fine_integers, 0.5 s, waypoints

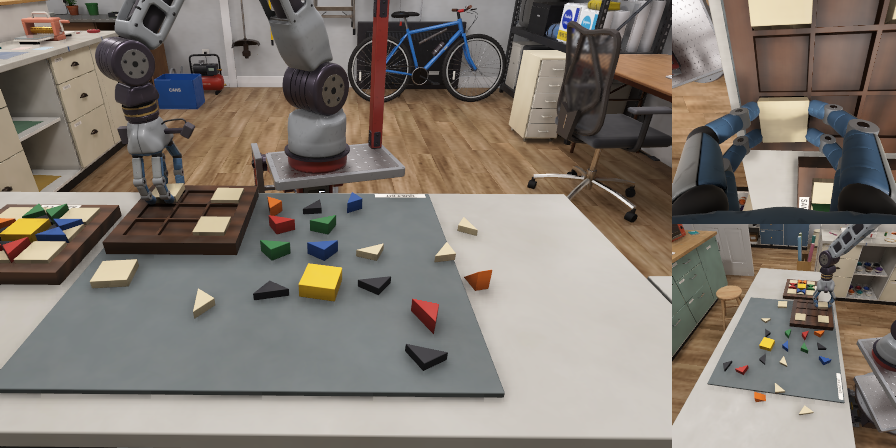R 527 -368 52, -4 8 -100, 96 -27 -6, 51, tips 18 -34 146, 18 33 146, -18 33 146, -18 -34 146. Camera 1404 -242 443, -83 22 -50, 26 97 0
52741,-36765,5211,-24377,-18435,-200,5114,1841,-3364,14620,1842,3350,14649,-1842,3342,14629,-1842,-3372,14637

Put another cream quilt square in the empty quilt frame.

52700,-36674,4954,-25083,-18858,-29,3697,1841,-3172,14616,1842,3043,14643,-1842,3041,14627,-1842,-3072,14637
